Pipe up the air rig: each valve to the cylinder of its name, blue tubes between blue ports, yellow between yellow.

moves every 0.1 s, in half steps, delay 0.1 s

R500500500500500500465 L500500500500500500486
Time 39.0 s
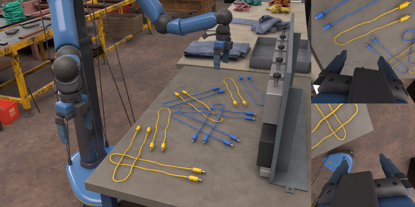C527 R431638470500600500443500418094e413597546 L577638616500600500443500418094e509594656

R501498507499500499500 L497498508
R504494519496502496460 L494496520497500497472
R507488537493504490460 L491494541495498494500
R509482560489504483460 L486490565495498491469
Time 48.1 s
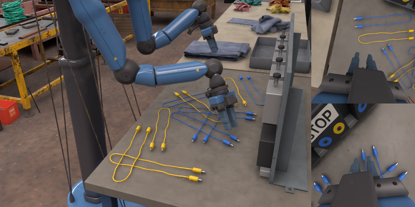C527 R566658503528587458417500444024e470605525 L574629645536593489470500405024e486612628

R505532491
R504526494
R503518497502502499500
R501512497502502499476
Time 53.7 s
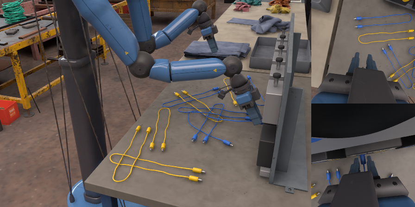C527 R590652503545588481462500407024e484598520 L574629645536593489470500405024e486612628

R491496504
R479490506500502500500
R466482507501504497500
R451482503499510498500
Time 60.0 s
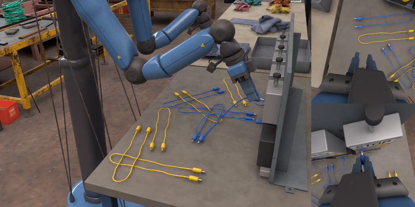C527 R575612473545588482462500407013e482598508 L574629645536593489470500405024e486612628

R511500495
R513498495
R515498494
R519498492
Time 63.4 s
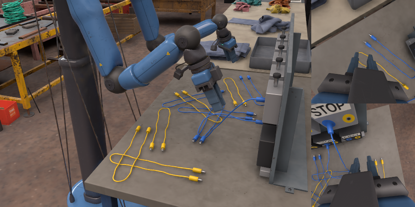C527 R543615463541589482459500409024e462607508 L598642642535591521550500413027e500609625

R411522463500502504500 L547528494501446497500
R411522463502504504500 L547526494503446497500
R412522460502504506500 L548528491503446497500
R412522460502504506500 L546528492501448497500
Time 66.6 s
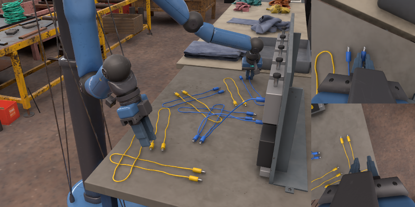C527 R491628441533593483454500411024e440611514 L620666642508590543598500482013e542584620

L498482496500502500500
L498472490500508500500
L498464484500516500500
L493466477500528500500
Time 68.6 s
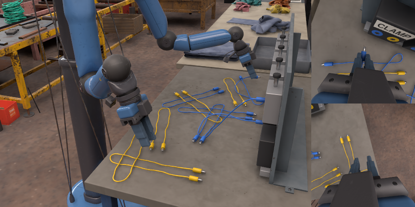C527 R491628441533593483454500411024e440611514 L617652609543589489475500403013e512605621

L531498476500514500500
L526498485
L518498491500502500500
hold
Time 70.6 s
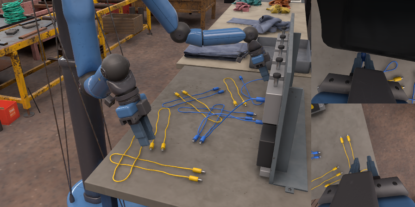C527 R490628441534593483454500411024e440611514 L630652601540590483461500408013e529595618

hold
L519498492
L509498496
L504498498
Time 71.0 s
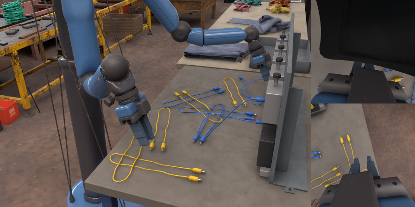C527 R490628441534593483454500411024e440611514 L630652600540590484462500408013e528595618

L497498499
hold
L499498498
hold
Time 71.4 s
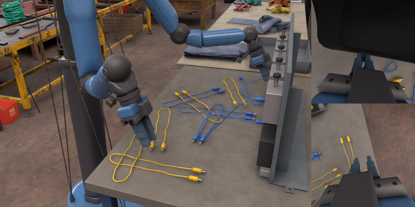C527 R491628441533593483454500411024e440611514 L630652600542589483462500408013e526597619

hold
L497498499499502498511
L497498499
L497498499500500500500
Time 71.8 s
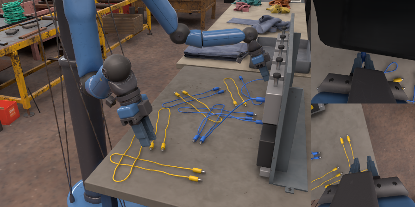C527 R491628441533593483454500411024e440611514 L630652600542589483461500408013e526597619

hold
hold
hold
L499500503
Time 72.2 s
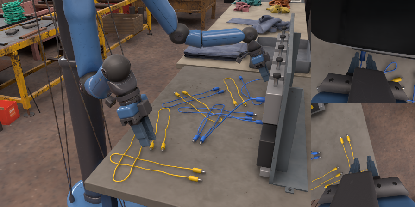C527 R491628441533593483454500411024e440611514 L630652600542589483461500408024e526597619

L493498505
L485492506
L472484505500504500500
L460480503499510498500
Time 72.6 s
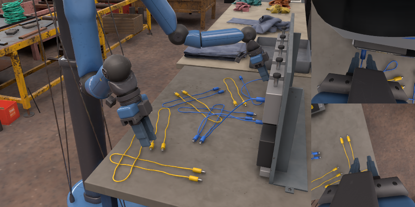C527 R491628441533593483454500411024e440611514 L628651601542589483461500408024e524598619

L454482493499520498500
L450486479499532498500
L450494467499542498500
L452502457499550498500
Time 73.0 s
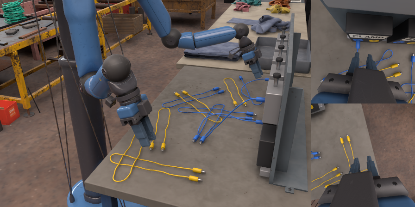C527 R491628441533593483454500411024e440611514 L618647599540588476448501415024e516603621

L457508453499552498500
L459512452497552499500
L461516453497552499500
L462518455497552499500
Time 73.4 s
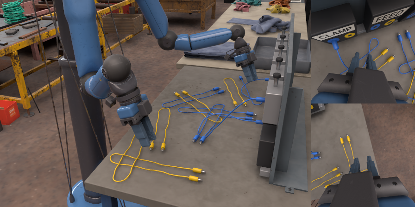C527 R491628441533593483454500411024e440611514 L608649589529588462419501442024e512605620

L465520456497552499500
L467520455498552501500
L472518458498548501500
L477514464498542501500
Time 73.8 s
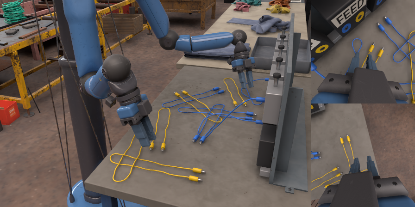C527 R491628441533593483454500411024e440611514 L600653579512587452402501478024e514604619

L484510476499530503500
L491506484501520502500
L495502493500510500500
hold
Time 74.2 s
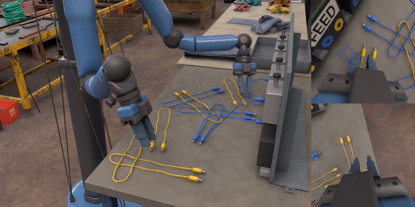C527 R491628441533593483454500411024e440611514 L597656573498587450400500503024e519601616

hold
hold
L499508498
L498518496502498499500
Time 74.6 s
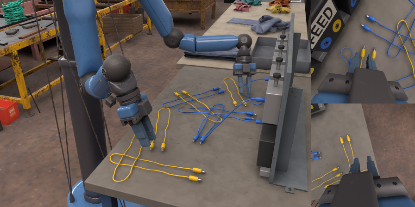C527 R491628441533593483454500411024e440611514 L596656573498586450400500504024e519601616

L499528492
L498534490503498501500
L499532492
L499526492502500499500
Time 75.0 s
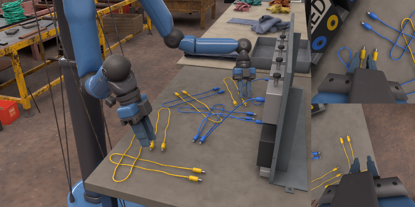C527 R491628441533593483454500411024e440611514 L596662571498587451400500503024e519601616

L500518494
L499512498500500500476
hold
hold
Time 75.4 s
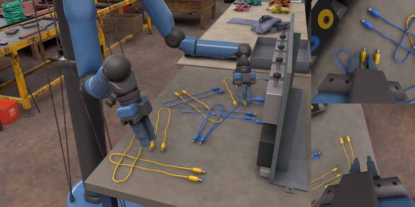C527 R491628441533593483454500411024e440611514 L596666570498588452400500503024e520600615

hold
L500500500
hold
L500498500
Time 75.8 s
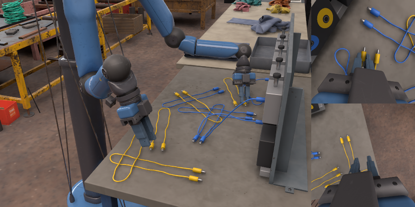C527 R491628441533593483454500411024e440611514 L596666570498587452400500503013e520600615

L501492502
L500484504
L500474511500494500500
L504466516499486498500
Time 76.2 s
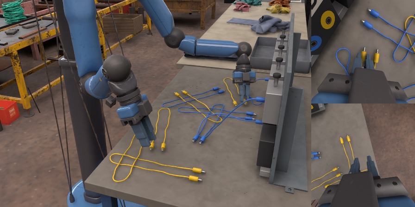C527 R491628441533593483454500411024e440611514 L596663571499588452400500501013e519601615

L509464522499474498500
L513468527500462500500
L517476530498454501500
L522482532497448499500
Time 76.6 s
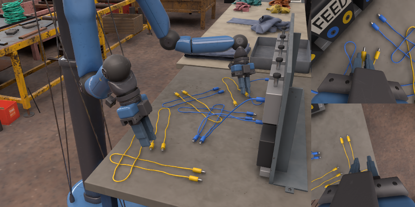C527 R491628441533593483454500411024e440611514 L598657576511587453402500479013e514604617

L526486532500446500500
L528488532500448500500
L526492532500448500500
L527492534499446498500
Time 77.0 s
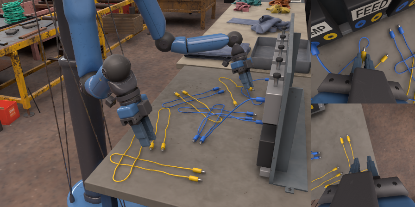C527 R491628441533593483454500411024e440611514 L604654583529587460419500441013e509606619

L527492534499446498500
L528494532500448500500
L530494526500454500500
L535494516500464500500
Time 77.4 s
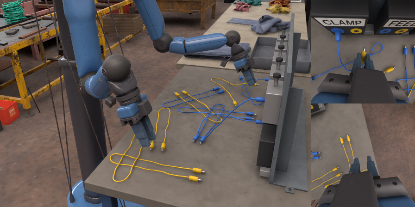C527 R491628441533593483454500411024e440611514 L611652591543587474449500414013e506607619

L536498505500478500500
L535498496500488500500
L526498494
L515498494
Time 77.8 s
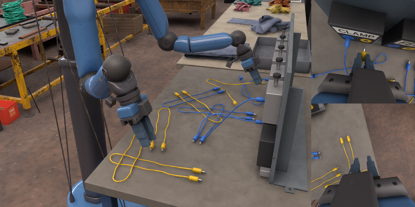C527 R491628441533593483454500411024e440611514 L619652591546587481463500407013e513604617

L507500495
hold
hold
hold
L504500498501500502500
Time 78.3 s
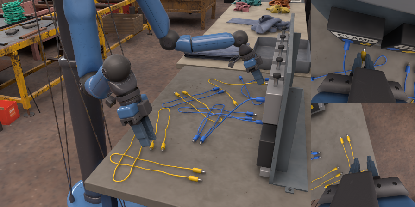C527 R491628441533593483454500411024e440611514 L620652591546587481463500407013e514604617

L507498497
L509498496501500502500
L509500496
L511498495
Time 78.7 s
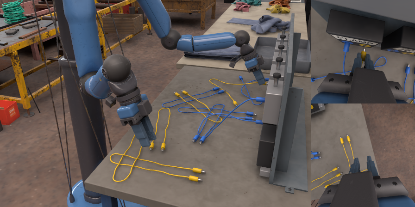C527 R491628441533593483454500411024e440611514 L621652590545587482463500407013e516603616

L511498495
L513500495
L517498493
L522498491
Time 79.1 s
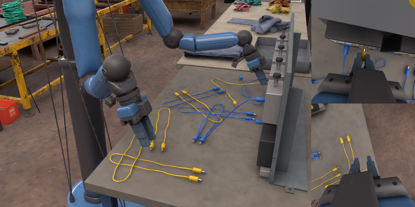C527 R491628441533593483454500411024e440611514 L623652589545588482463500407013e519601616

L524498490
L528498489
L534500488
hold
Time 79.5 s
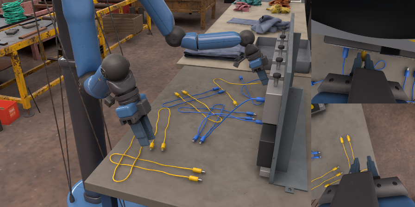C527 R490628441534593483454500411024e440611514 L625652588543588482463500407013e522599615

hold
L519498494
L510498498
L504498498
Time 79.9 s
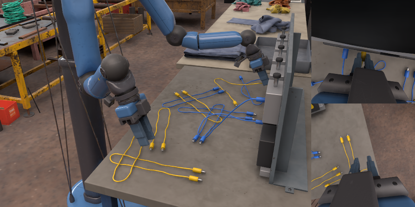C527 R490628441534593483454500411024e440611514 L625652588543589483462500407013e523599614

L498498501
hold
hold
L499498498499500498511
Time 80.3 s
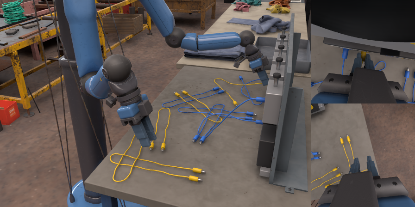C527 R491628441533593483454500411024e440611514 L625652588545588482463500407013e521600615

hold
hold
hold
hold
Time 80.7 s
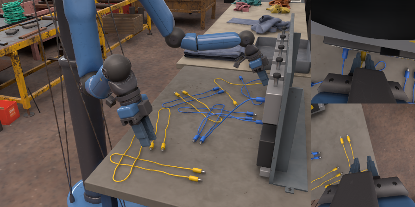C527 R491628441533593483454500411024e440611514 L625652588545587482463500407024e520600615

hold
L499500503
L493498505
L485492506
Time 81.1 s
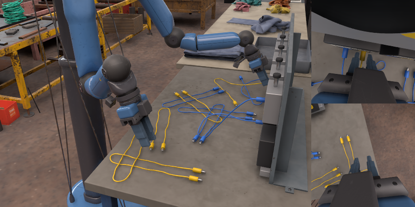C527 R491628441533593483454500411024e440611514 L625652589545587482463500407024e519601615

L472484505
L461480499
L450482479
L447484459
